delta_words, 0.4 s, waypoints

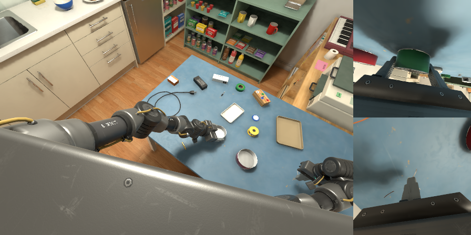R 580 767 104, -1 100 -1, -73 0 68, 0. L 244 817 357, 75 64 18, -23 0 97, 78. Base. Camera 843, 0 87 49, 100 0 0

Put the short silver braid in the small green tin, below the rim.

R left 117 up 3 away 91 tipnear 2 cw 10 tipleft 5 L down 1 tipaway 0 close 6 B500500500
